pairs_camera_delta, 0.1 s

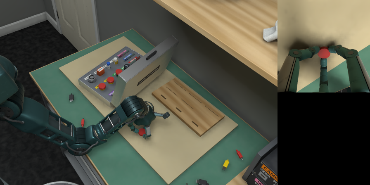R 16 162 1215, -1 67 74, -58 60 -55, 29, tips 0 -21 152, 20 11 152, -20 12 152. Base. Camera 1900, 1 -67 -75

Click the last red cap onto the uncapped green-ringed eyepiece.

position x=+0 y=-5 z=-6 grip=-16 thumb thumb_x=+0 thumb_y=+11 thumb_z=-5 index index_x=-14 index_y=-8 index_z=-7 middle middle_x=+14 middle_y=-8 middle_z=-7 | base forward=+0 left=+0 turn_left=+0.0
